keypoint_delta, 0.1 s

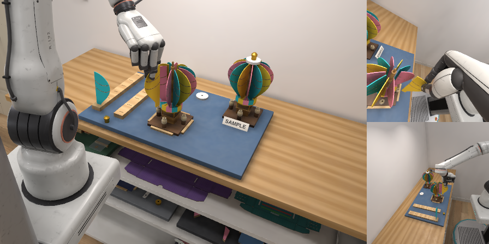R -80 492 923, 4 100 -2, 66 -4 -75, 0, tips 22 54 177, 24 72 178, 9 64 89, -14 61 80, -31 59 72. Base. Camera 1613, 3 59 81, 100 -5 0

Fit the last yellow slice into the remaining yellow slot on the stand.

R505501505t502513496i501496499m500499501r500500500l501500500 B500500500
